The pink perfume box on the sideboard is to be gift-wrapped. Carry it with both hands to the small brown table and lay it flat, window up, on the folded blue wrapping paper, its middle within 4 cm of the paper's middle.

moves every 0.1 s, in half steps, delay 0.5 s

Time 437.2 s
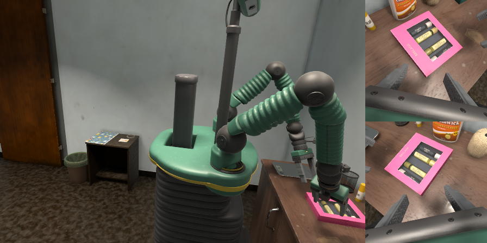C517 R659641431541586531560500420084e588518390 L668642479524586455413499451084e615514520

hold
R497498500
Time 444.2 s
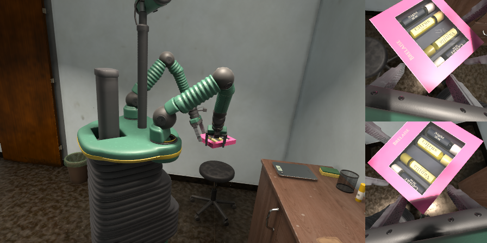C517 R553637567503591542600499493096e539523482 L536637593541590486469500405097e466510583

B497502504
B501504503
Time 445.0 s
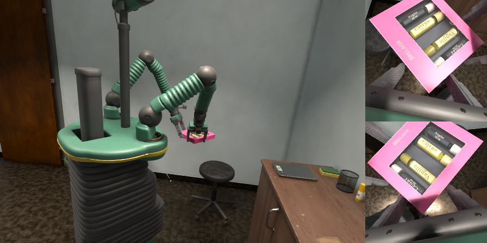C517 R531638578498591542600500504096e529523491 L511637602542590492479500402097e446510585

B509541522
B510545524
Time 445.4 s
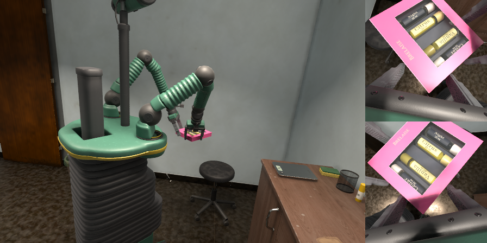C517 R525638589497590543600500508096e525523503 L504637612542591493483501402097e439510594

B512557530
B513561532
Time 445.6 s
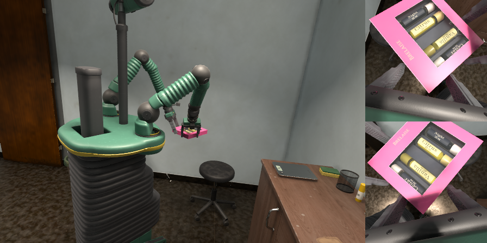C517 R519638600496591542599500511096e521523514 L498637623542590494485500401097e433510602

B514564534
B515566535
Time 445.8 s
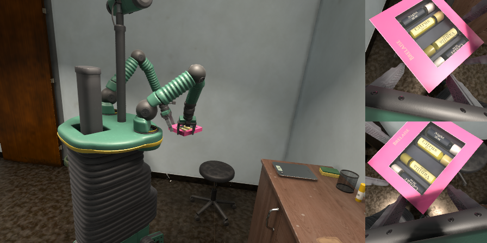C517 R511638612494591542599500514096e517523526 L489637634542590496489500401097e425510611

L504496490 B515567536
B515569537
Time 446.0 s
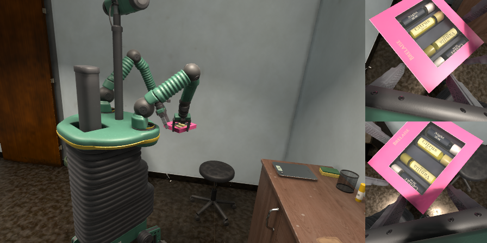C517 R502638627492591542598500519096e511523541 L478637648543590498494500400097e416510621

B515570538
B515571538
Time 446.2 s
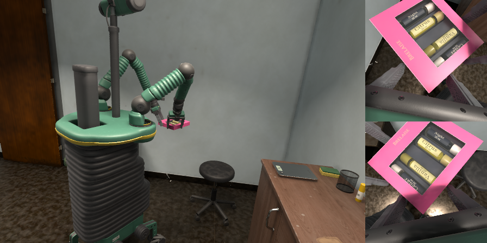C517 R490638642490591541597500524096e503523557 L465637662543590500498500400097e404510633

B515571538
B515571538
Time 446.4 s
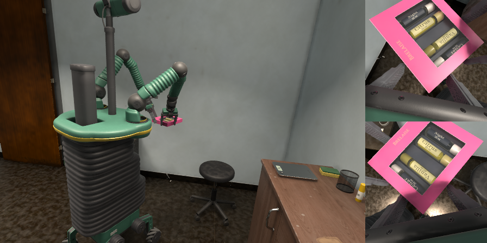C517 R476638659488591541596500529096e494523575 L450637678543590502504500400097e391510645

B515571538
B515569537
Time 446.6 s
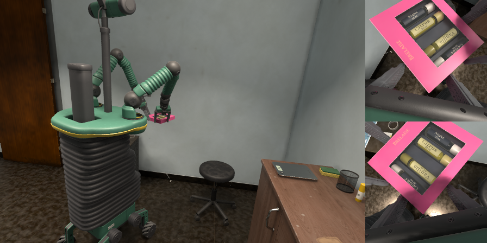C517 R460638676486591540594500534096e483523592 L434638693542590504510500400097e376510657

B515567536
B515565535
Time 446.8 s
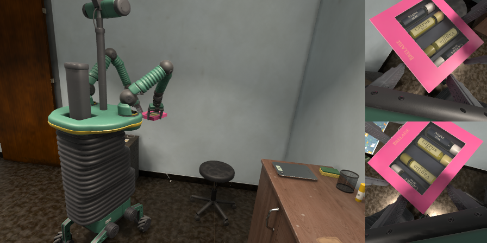C517 R443638692484591539592500540096e471523610 L416638707542590507515500401097e361510668

B514563533
B513561532
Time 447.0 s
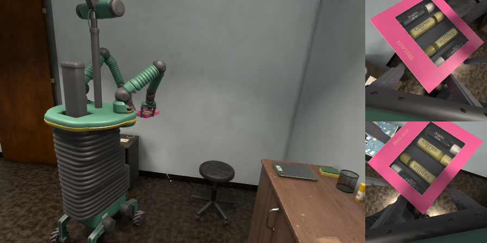C517 R425638707481591538589499545096e458523626 L397638720542590509521500402097e344510678

B512558531
B512553529
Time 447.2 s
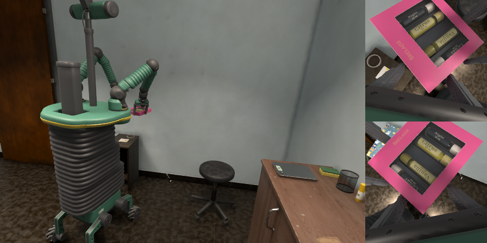C517 R407638721479591537587499550096e444523642 L378638733541590512527500404097e328510687

B511549526
B510545524
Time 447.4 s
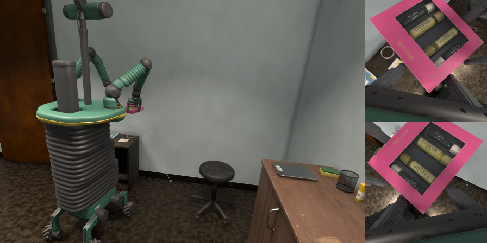C517 R384638735477591535583499556096e424523663 L354638745540590514533500406097e304510698

B510541522
B509536519
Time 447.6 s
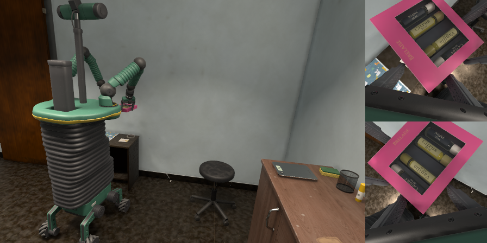C517 R371638743476591534581499559096e417523668 L341638752540590516537500407097e296510701

B507531517
B506526514
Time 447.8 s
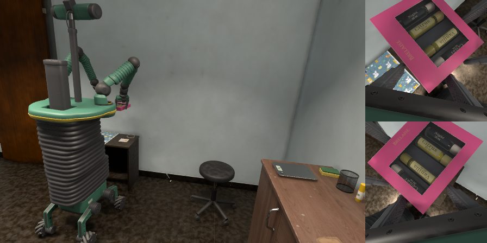C517 R355638751474591533578499562096e404523679 L324638759539590518541500409097e282510706

B505520511
B504515508
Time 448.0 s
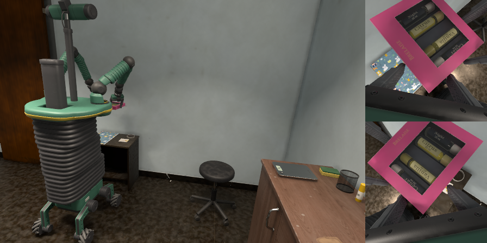C517 R341638758473591532576499565096e393523687 L310638764538590519544500410097e271510710

B502509505
B501504502
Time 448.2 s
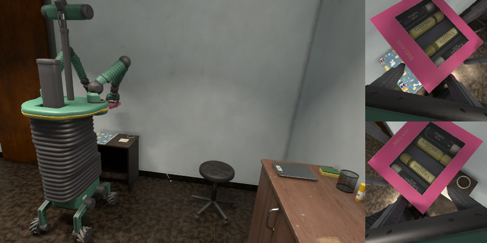C517 R330638763472591531574499568096e384523694 L299638768538590520547500412097e261510713

hold
hold
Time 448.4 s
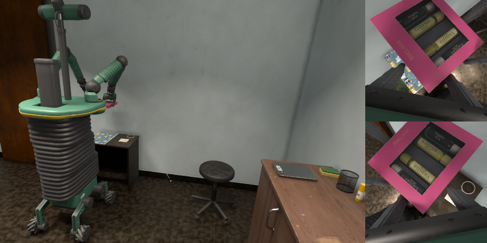C517 R321638766471591531572499569096e377523698 L290638771537590521549500413097e254510714

hold
hold
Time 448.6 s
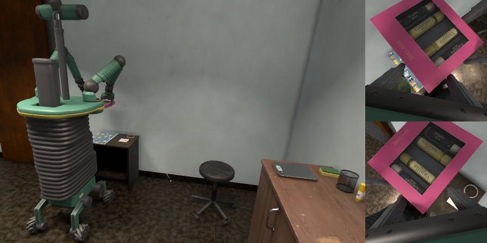C517 R317638768471591530571499570096e373523701 L285638772537590522550500414097e250510715

hold
R497500497500500500500 L499500499500500500500
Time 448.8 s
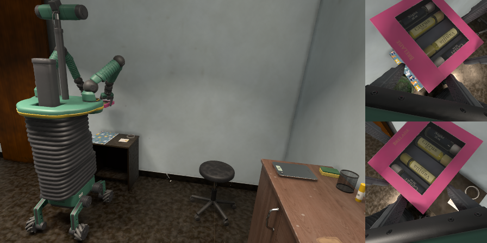C517 R315638768471591530571499571096e372523702 L284638772537590522551500414097e248510716

R494516500 L504516499
R489536503500500500497 L510538501501500499497
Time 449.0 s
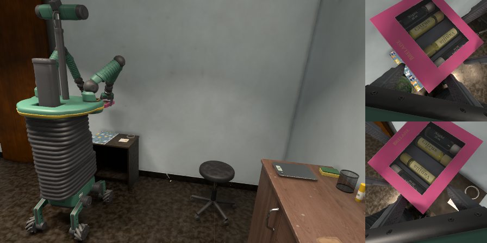C517 R316638768471591530571499570096e372523702 L285637772537590522551500414097e248510716

R487562507501498501500 L511562503
R489580509 L507580504
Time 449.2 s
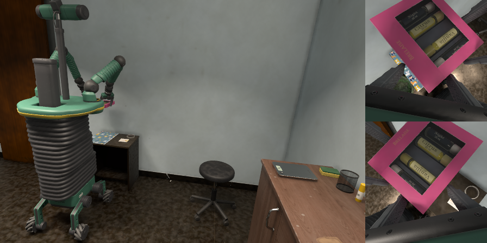C517 R316638768471591530571499570096e372523702 L285638772537590522551500414097e248510716

R489582506 L507588504500504497500
R490550502 L509586503
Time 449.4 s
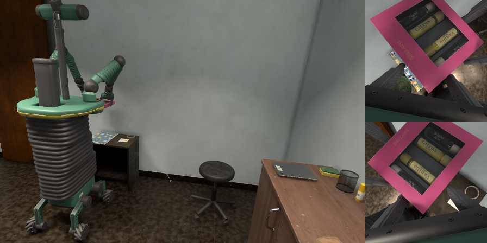C517 R316638768471591530571499570095e372523702 L285638772536591522551500414097e249510716

L507556498
R490494496503498500497 L508518497
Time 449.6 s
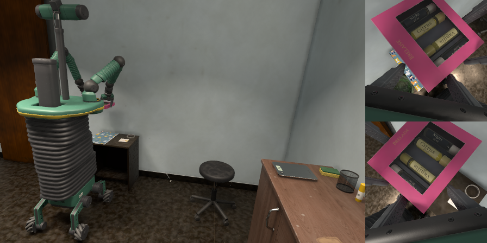C517 R316642768472591530572499570095e370524705 L285642773536591522552501414096e248513719

L508496494501502499497
L507492496
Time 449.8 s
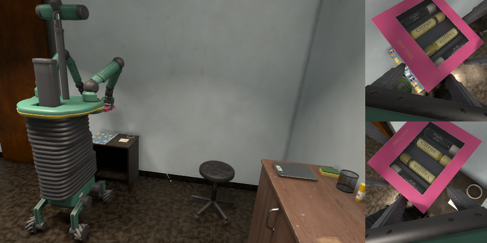C517 R316651769471591530572500570094e366527711 L285651774535591522552501415095e246518726

hold
R489498497501498501497 L507494498
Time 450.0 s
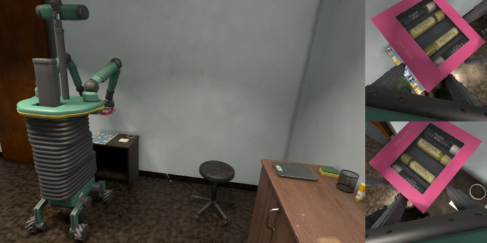C517 R316658770471591530572500570094e360529716 L285660774536591521551500414095e247526732

hold
hold
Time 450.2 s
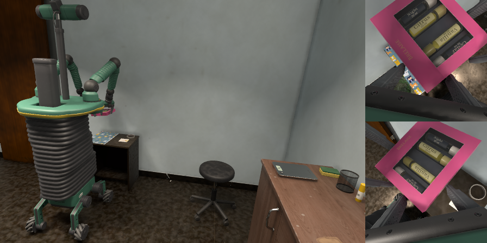C517 R316658770472591530572499570093e357527716 L285663774536591522551500414095e249528733

Re513508501 Le510502498
R490502496 L508498497
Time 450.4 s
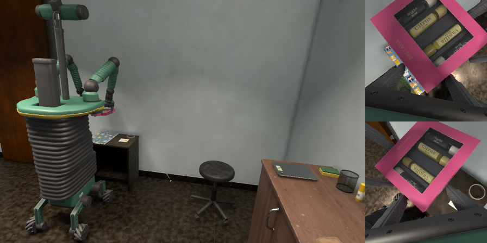C517 R316657770472591530572499570092e356527716 L285663774536591522552500414094e249528733

R490510496e507520501 L508508497e506516500
R490522496e494526503 L508520497e500528500
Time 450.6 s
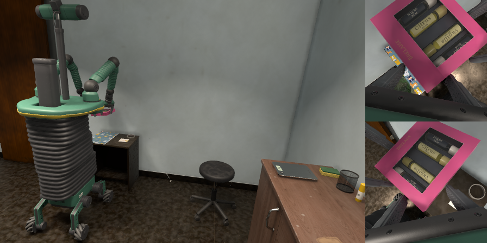C517 R316658770472591530572499570091e355527717 L285663774535591522552500414094e249528733

R489532497e492536503 L507530496e499538499
R489540497e496546504 L507538496e501544501
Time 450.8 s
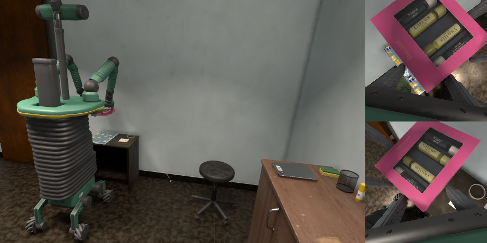C517 R316657770472591530572499570091e355527717 L285663774535591522552500414094e249528733

R490550496e506556506 L508546497e507552504
R490552496e520564505 L508548497e507554504
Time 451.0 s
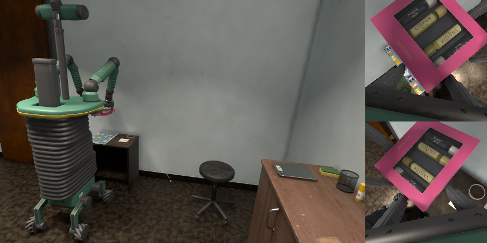C517 R316658770472591530572499570091e357528716 L285664774536591522552500414094e250528733

R489544497e513556504 L508542497e503548503
R490536496e497542503 L508534497e500542500
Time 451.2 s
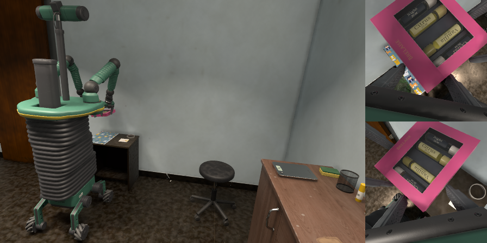C517 R316660770472591531572499570091e357530716 L285666774536591521552500414094e250531733

R489534497500496503497e499542501 L507532496e500542500
R489538497e466532509 L507536496e501544501
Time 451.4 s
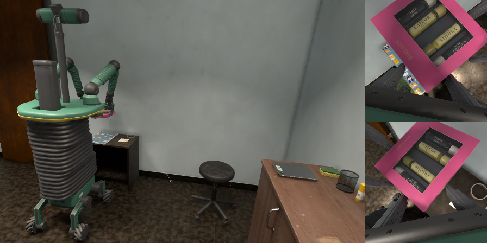C517 R316665770472591531572499570091e357535717 L285671774536591522552500414094e250536733

R489536497e465532508 L508536497e500544500
R487536499e485540504 L507536498e500544500
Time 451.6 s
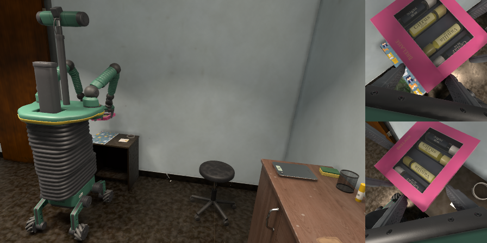C517 R316671770472591531572498570091e359541717 L285677774536591521552500414094e251541734

R487540496e500548503 L507536496e500544500
R489542495e501550504 L508538497e501546501
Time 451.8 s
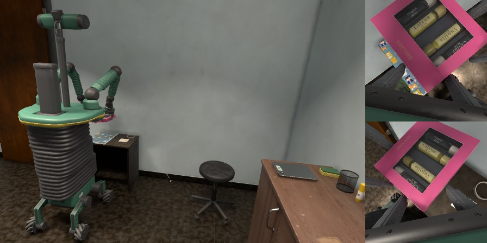C517 R316676770472591531572499569091e359546717 L285681774536591521552500414094e251546734

R490542496e503548503 L508538497e501546501
R489540497e503548503 L508536497e501544501
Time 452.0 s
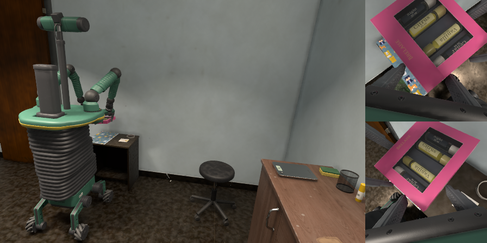C517 R317680770472591530572500570089e357549717 L285686774536591522552500414094e251550734

R490538496e504548501 L508534497e500542500
R489538495e506548503 L508536497e500544500
